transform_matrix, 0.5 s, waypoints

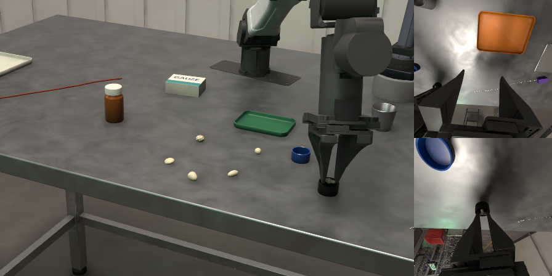R 461 43 27, 28 18 -94, -54 84 0, 16. L 301 198 123, -4 -1 -100, -4 100 -1, 75. Camera 1224 310 447, -77 -48 -42, -54 84 3
right matrix: -0.792 -0.544 0.277 0.461 -0.513 0.839 0.180 0.043 -0.331 0.001 -0.944 0.027; gripper: 0.016
left matrix: -0.999 -0.038 -0.037 0.301 -0.038 0.999 -0.011 0.198 0.037 -0.010 -0.999 0.123; gripper: 0.075

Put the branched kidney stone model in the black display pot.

right matrix: -0.789 -0.551 0.271 0.461 -0.517 0.834 0.191 0.042 -0.331 0.011 -0.944 0.028; gripper: 0.021
left matrix: -0.999 -0.039 -0.033 0.301 -0.039 0.999 -0.006 0.198 0.033 -0.004 -0.999 0.123
